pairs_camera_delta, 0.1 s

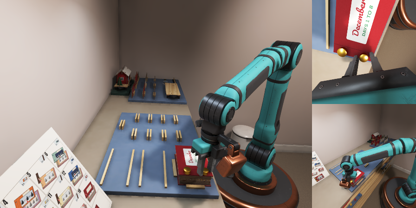R 167 222 664, -5 92 39, 88 -14 46, 34. Base. Camera 532, 5 -92 -38

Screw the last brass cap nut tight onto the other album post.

position x=+0 y=+0 z=+0 rotation rx=+1.7 ry=-29.7 rz=-12.4 | base forward=+0 left=+0 turn_left=+0.0
